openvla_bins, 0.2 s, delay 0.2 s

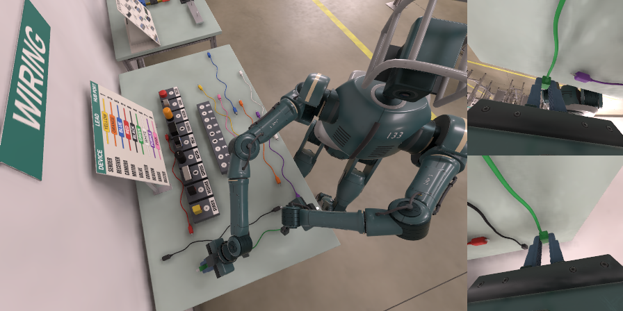R -102 399 807, -58 60 55, 39 80 -45, 15. L 307 220 884, 59 12 80, -44 -78 44, 15. Base. Camera 1740, -5 -47 -88

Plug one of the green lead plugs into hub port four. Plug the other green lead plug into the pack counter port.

136 123 124 133 153 141 0 126 132 120 119 110 127 0 128 128 128
